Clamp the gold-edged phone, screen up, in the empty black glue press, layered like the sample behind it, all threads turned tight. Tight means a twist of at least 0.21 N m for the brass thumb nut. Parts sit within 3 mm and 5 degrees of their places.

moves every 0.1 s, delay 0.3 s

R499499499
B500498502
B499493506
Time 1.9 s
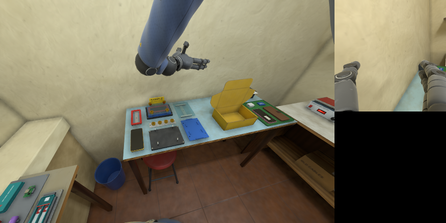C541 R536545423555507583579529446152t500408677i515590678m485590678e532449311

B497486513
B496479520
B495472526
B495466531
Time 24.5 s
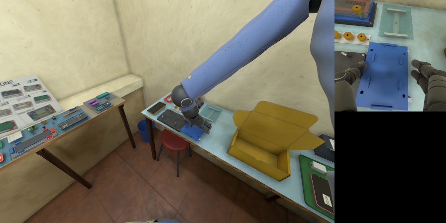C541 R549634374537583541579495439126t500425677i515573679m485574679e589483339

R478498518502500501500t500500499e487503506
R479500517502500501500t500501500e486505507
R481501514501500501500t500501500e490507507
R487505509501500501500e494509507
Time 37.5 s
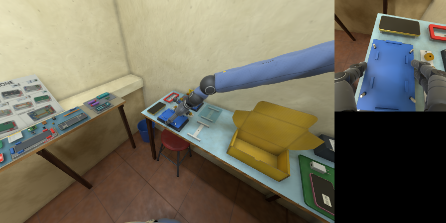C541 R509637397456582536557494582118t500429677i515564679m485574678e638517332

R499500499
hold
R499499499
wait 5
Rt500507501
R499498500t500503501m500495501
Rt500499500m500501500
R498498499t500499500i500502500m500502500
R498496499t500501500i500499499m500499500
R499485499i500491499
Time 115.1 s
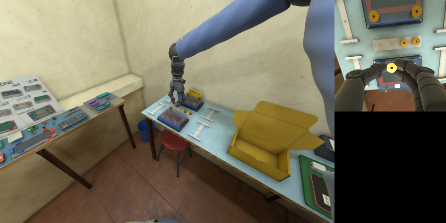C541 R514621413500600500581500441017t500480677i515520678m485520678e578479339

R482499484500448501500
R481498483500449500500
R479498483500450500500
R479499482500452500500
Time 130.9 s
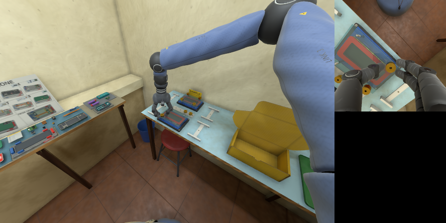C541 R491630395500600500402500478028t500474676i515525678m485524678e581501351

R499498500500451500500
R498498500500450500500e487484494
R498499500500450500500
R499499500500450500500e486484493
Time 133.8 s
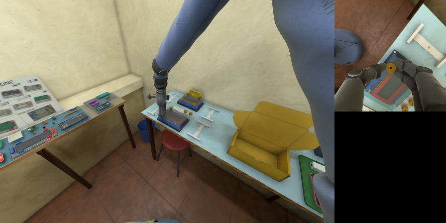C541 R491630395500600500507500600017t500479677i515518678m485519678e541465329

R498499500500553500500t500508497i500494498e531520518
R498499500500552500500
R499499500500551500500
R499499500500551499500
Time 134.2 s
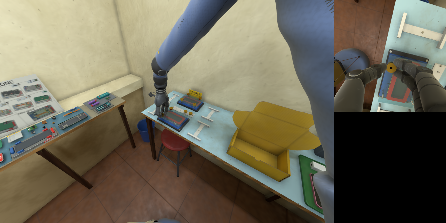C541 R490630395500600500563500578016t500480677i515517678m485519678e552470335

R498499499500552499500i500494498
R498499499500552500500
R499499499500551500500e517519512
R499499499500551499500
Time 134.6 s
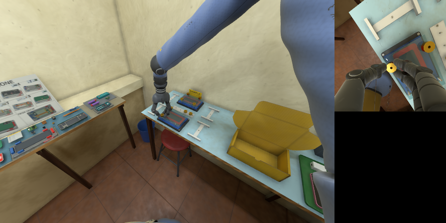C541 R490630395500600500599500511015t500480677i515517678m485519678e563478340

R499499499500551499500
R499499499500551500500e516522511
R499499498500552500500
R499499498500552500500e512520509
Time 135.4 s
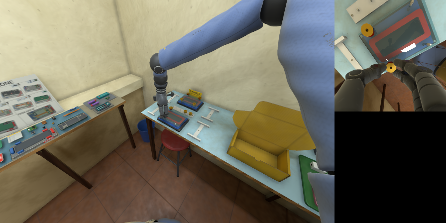C541 R491630396500600500512500401015t500480677i515517678m485518678e577494348

R499499498500549500500m500494498
R498499498500549499500
R498500498500549499500e506519507
R498500498500549500500
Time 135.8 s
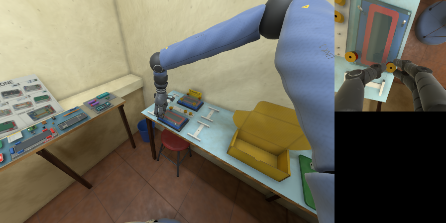C541 R491630396500600500441500420015t500479677i515516678m485517678e582502351

R498499498500549500500e507519506
R498500498500549500500
R498499498500549500500e504517505
R498499498500549500500
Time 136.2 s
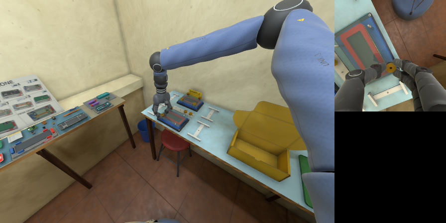C541 R491630395500600500402500482015t500479677i515516678m485517678e585510353

R498500498500549500500
R498499498500549500500e503515504
R498499498500549499500
R497499498500537499500t500504499i500497499m500497499e500510503
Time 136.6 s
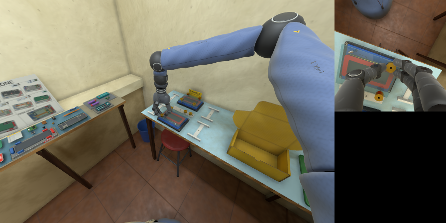C541 R491630395500600500415500553015t500479677i515516678m485518678e588517355

R498500499500517500500t500499500i500499500m500499500e499500500
R498499499500502500500t500498500i500501500m500501500e497491498
R499499499500496500500t500497500i500503500m500503500e496490498
R499499499500485500500t500496500i500504500m500504500e496488497
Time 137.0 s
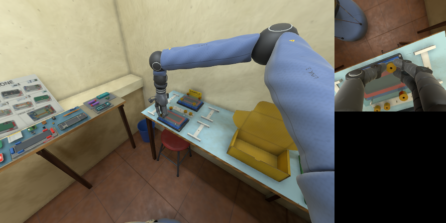C541 R491630395500600500461500592015t500479677i515517678m485518678e588519356

R499499499500467500500t500495500i500507500m500506500
R499498499500455500500t500497500m500505500e495487497
R500498500500452500500
R500499500500451500500m500501500e495485496
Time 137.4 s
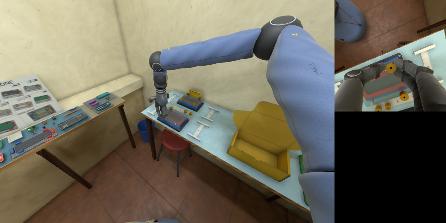C541 R491630395500600500446500584022t500476677i515520678m485522678e586513354

R500499500500453500500
R499498500500456500500e494485495
R499499500500458500500e496494498
R499498500500456500500
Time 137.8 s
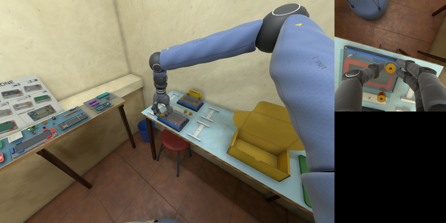C541 R491630395500600500404500527029t500473677i515525678m485525678e584506352

R499499500500453500500
R498499500500451500500
R498499500500451500500e489485495
R498498500500451500500
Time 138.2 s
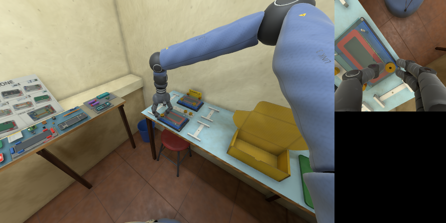C541 R491630395500600500408500461029t500473677i515525678m485525678e582502351

R499498500500450500500e488483494
R499499499500450500500
R498498499500449500500e487483493
R498499499500449500500
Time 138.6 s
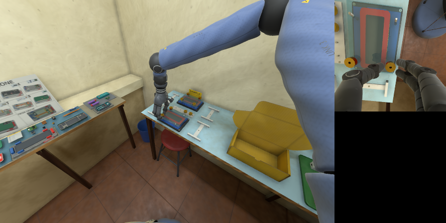C541 R491630396500600500459500409029t500473677i515525678m485525678e577494348

R498498499500449500500e485484492
R499499499500450500500
R499498499500449500500e484483491
R499498499500449501500
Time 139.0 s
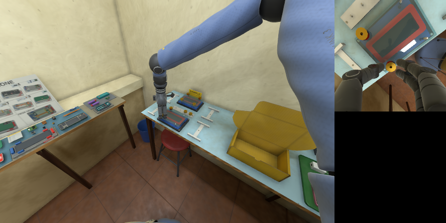C541 R490630395500600500535500406029t500473677i515525678m485525678e570486345

R498499499500449501500e482485491
R499499498500449500500
R499498498500449500500
R499498498500450500500
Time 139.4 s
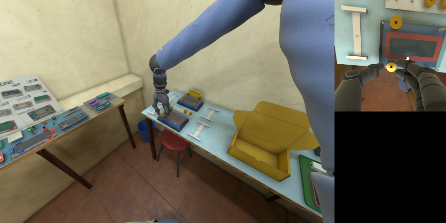C541 R490630396500600500590500457029t500473677i515525678m485525678e563478340

R500499499500449500500e478487490
R499499499500449500500
R499498499500448500500
R500499498500448500500t500506500i500495500m500494500
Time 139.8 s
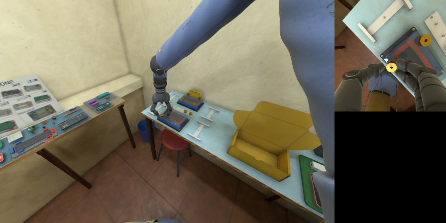C541 R490630395500600500594500533029t500473677i515525678m485525678e554471335

R500499499500450500500e476491490
R500499499500452500500t500506500i500495500e482495494
R500498499500465500500t500506500i500495500m500494500
R500499499500485500500t500501499i500495500m500499499
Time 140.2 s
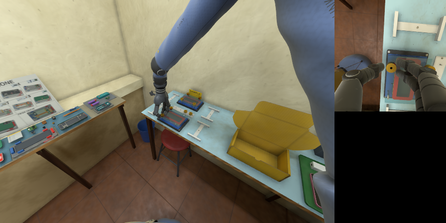C541 R491630395500600500543500590025t500476677i515523678m485523678e543466330

Ri500495500
Rt500505498i500499499m500496498
Rt500509498i500498499m500494499
Rt500510498m500493499
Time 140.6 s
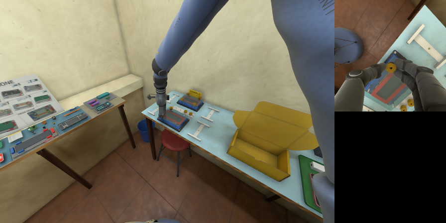C541 R491630395500600500504500600019t500478677i515518678m485521679e540465329

Ri500497499
R499499500500514500500t500508497m500493498
R499499500500536500500i500496498
R499499500500549500500
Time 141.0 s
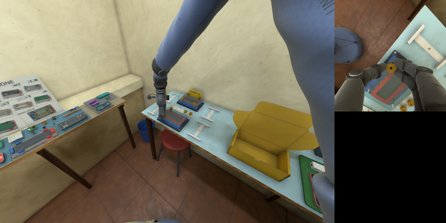C541 R491630395500600500504500600017t500480677i515518678m485520679e541465329

R499499500500552500500t500508497i500496498m500492497e531519518
R498499499500552500500t500509496i500495498m500491497
R499499500500551500500
R499499499500551500500t500509497
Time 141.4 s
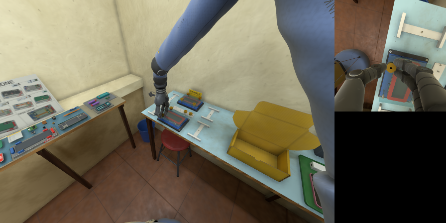C541 R490630395500600500564500577016t500480677i515518678m485520679e551470334

R499499499500551499500
R499499499500551499500
R499499499500551500500
R499499499500551500500e516519511
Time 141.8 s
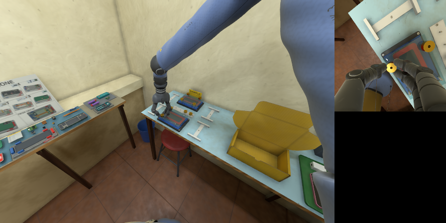C541 R490630395500600500599500510016t500480677i515518677m485519678e562477340

R499499499500551499500
R498499498500551499500
R499499498500551500500e514521510
R499499498500551500500
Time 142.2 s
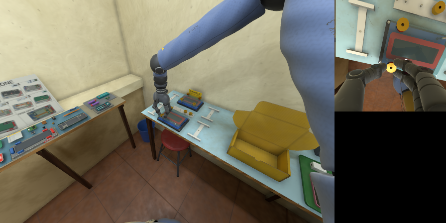C541 R490630396500600500578500437015t500480677i515517677m485519678e570485344

R499499498500551499500
R499499498500550499500m500495498e510520509
R499499498500550500500
R498499498500549500500e509518507
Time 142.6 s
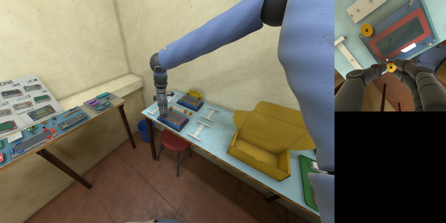C541 R491630396500600500511500401015t500480677i515517677m485518678e577494348

R499499498500549500500
R498499498500549499500
R498500498500549499500e506519507
R498499498500549500500
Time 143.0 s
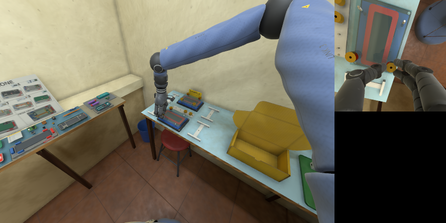C541 R491630396500600500440500420015t500480677i515517677m485518678e582501351

R498499497500549500500e506518506
R498499498500549500500
R497499498500549500500
R497499498500549500500e503518505
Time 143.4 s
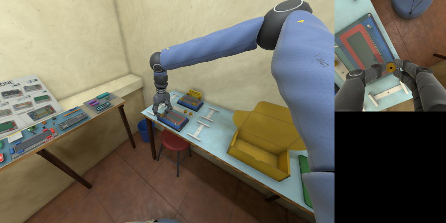C541 R491630395500600500402500483015t500480677i515517677m485518678e585509353

R497499498500549500500
R497499498500548500500e502515504
R497500498500547500500
R497499499500542500500t500506498i500497499m500496499e501511503
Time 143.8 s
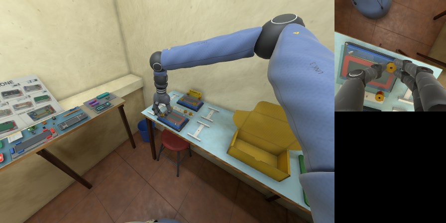C541 R491630395500600500416500554015t500480677i515517677m485518678e588516355

R498499499500525500500t500502500i500499500m500499500
R498498499t500499500i500501500m500501500e496494499
R498497499500501500500t500498500i500502500m500502500e495489498
R500494500500497500500t500496500i500504500m500503500e496487497
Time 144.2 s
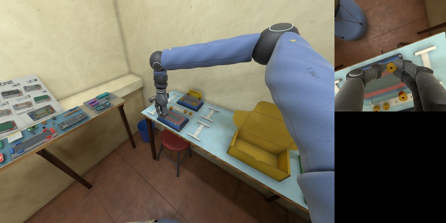C541 R491630395500600500459500591016t500480677i515518678m485519678e589520356

R507480503500486500500t500495500i500505500m500505500e502480493
R515471507500474500500t500492499i500508500m500508499e509475489
R524478512500465500500t500494499m500506500e514479489
R531491516500460500500e516486490
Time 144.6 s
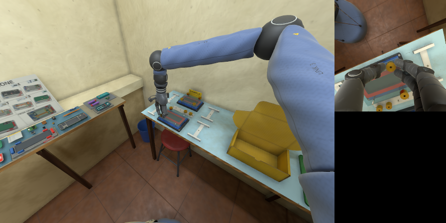C541 R492627395500600500452500588023t500476677i515521678m485522678e588512354

R533498517500458500500t500499500e516489491
R531499516500458500500e513488491
R529499514500457500500e511489492
R527498513500459500500i500501500e509489492
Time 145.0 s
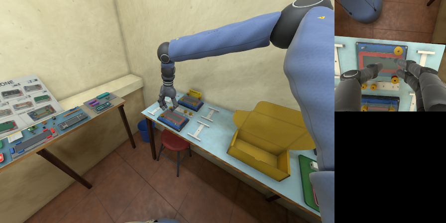C541 R505621402500600500412500547035t500470677i515527678m485528678e595504349

R526498513501463500500e509494494
R525499513501464500500e511499496
R529500514500462499500
R532500516500460499500
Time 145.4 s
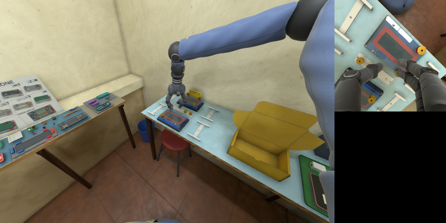C541 R517621408499600500401499487035t500470677i515528678m485528678e600499345

R532503516500462500500
R526514512500469500500
R517523508501478500500e501508503
R507524504
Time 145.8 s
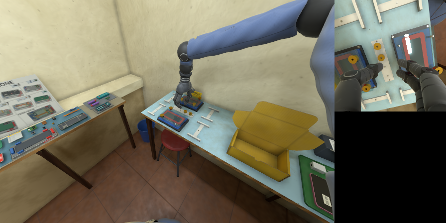C541 R531622415500600499424499435035t500470677i515528678m485528678e604497342

R501517500501497499500
R499509499
hold
hold
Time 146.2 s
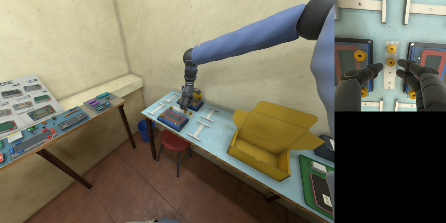C541 R536632418500600500439500421035t500470677i515528678m485528678e604500343

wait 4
R499498499
hold
hold
R499507499
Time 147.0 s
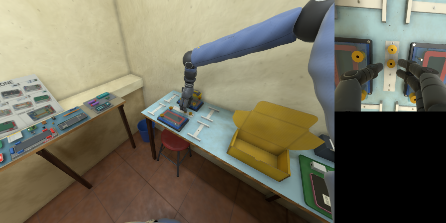C541 R536632418500600500439500421035t500470677i515528678m485528678e604501344

R498515499
R498517499
R499512499
R499506498
hold
